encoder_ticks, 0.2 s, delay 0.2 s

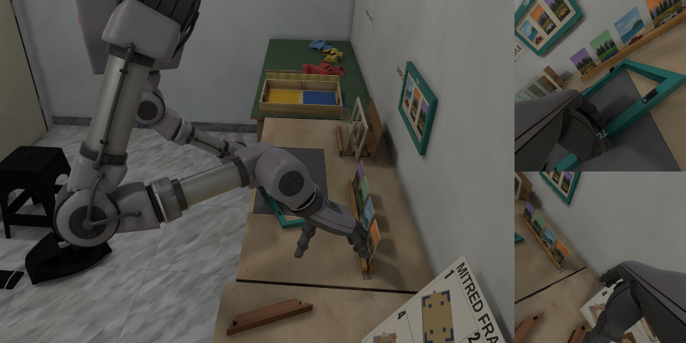R joints -32 14 132 6 -63 11, 311 -309 272, 0 0 -100, 100 0 0, 96, tips 15 -12 123, 26 105 124, 5 106 125, -16 106 122, -40 102 103. L joints -13 -2 71 -2 -17 -1, 353 248 18, 6 0 -100, -100 2 -6, 14, tips 15 -32 124, 22 -61 126, 5 -61 125, -12 -60 122, -30 -56 110. Torso joints 718. Base. Camera 18 -900 849, 21 82 -53, 97 -24 0
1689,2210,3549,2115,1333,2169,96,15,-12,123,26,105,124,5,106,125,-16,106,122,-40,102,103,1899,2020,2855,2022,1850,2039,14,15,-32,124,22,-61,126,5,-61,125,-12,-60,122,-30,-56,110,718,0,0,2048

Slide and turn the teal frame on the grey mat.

1689,2211,3549,2115,1332,2169,96,15,-12,123,26,105,124,5,106,125,-16,106,122,-40,102,103,1899,2020,2855,2022,1847,2039,26,15,-25,124,23,-69,126,5,-68,125,-13,-68,122,-31,-63,110,718,0,0,2048
